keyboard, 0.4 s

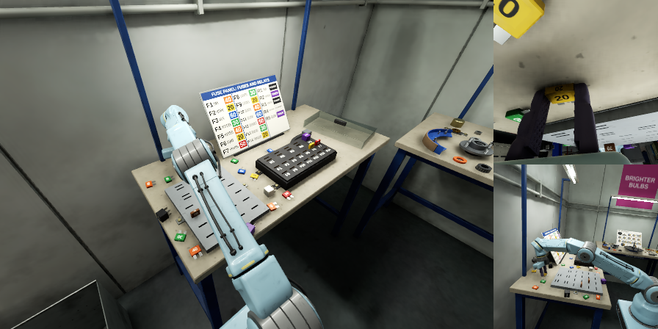R -246 550 687, 13 96 -27, 91 -1 42, 28. Base. Head -38 38. Camera 562, 0 62 78, 100 0 0

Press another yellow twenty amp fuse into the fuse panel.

> d5 r32 w1 i1 j2 x28
